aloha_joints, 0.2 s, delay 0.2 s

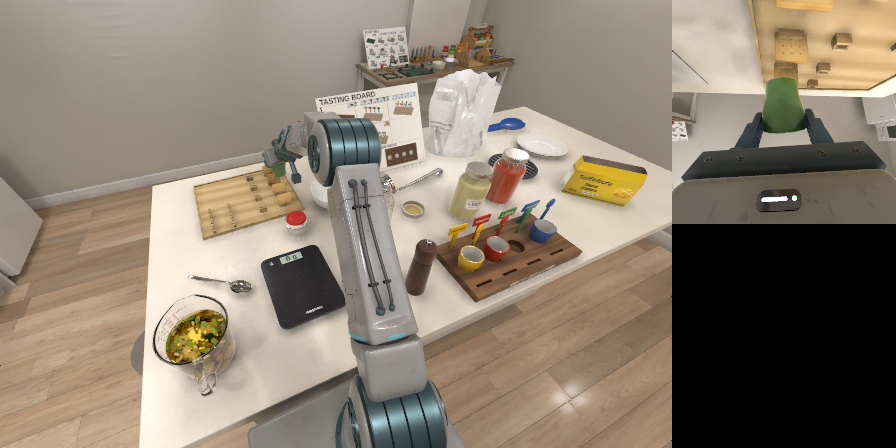R joints 12 46 10 75 24 12 139, 845 -41 130, 76 10 -64, -17 98 -4, 57. Torso joints 537. Base. Head -24 44. Camera -1 117 643, 66 -29 -69, -41 -91 0
[0.204, 0.800, 0.171, 1.305, 0.425, 0.209, 2.434, 0.52, 0.537, 0.000, 0.000, 0.000, -0.418, 0.767]

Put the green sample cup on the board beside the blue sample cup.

[0.446, 0.704, 0.282, 1.434, 0.395, 0.308, 2.353, 0.43, 0.537, 0.000, 0.000, 0.000, -0.417, 0.767]
